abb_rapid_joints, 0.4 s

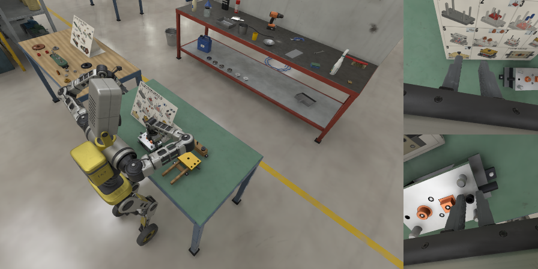R joints 93 16 -100 114 -91 80 106, 323 -1 943, 0 0 -100, -14 -99 0, 18. L joints 100 87 -65 120 -83 92 23, 389 358 1170, 49 -10 -87, -21 -98 0, 28. Torso joints 437. Base. Camera -158 -758 2108, 51 39 -77, 67 -74 7
T_ROB_R: MoveAbsJ [92.9,15.8,-100.4,113.6,-91.2,80.2,105.9], vmax, fine, tool0;
T_ROB_R: g_MoveTo 17.7;
T_ROB_L: MoveAbsJ [100.0,87.2,-65.3,120.4,-83.3,91.8,22.9], vmax, fine, tool0;
T_ROB_L: g_MoveTo 27.6;
Set_torso [437.0];
Set_base [0.0,0.0,0.0];

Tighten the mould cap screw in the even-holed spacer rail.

T_ROB_R: MoveAbsJ [93.3,15.7,-100.7,113.7,-91.0,79.9,54.3], vmax, fine, tool0;
